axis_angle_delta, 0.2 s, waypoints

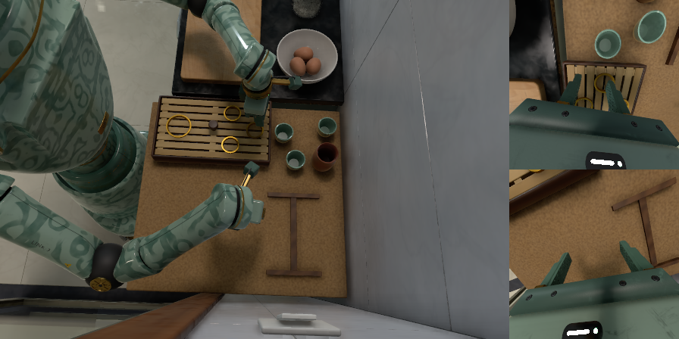R 551 -144 98, 5 19 -98, 100 2 5, 90. L 549 117 93, 14 0 -99, 0 -100 0, 46. Base. Camera 585 -302 914, -2 31 -95, 98 22 4

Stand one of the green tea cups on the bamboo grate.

right position: -0.1 0.0 0.0; rotation: 0.56 0.39 0.73 0.8
left position: 1.4 -0.3 -0.3; gripper: 7.6
base: 0.0 0.0 0.0
